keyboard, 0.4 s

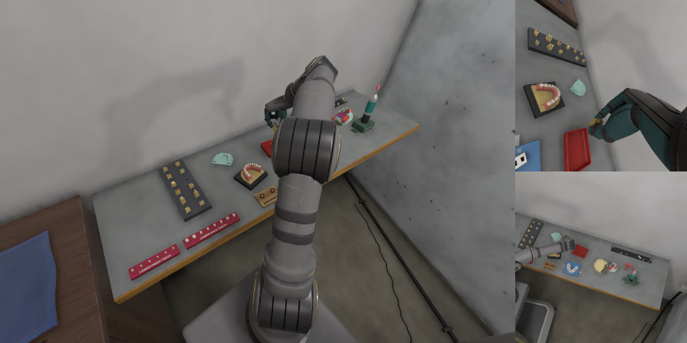R 54 437 594, 3 99 11, -94 -1 35, 4, tips 13 27 105, 13 49 105, 5 37 53. Base. Head -39 48. Camera 608, 0 74 67, 100 0 0

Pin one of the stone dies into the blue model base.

> d65 f67 s5 q26 j1 x4
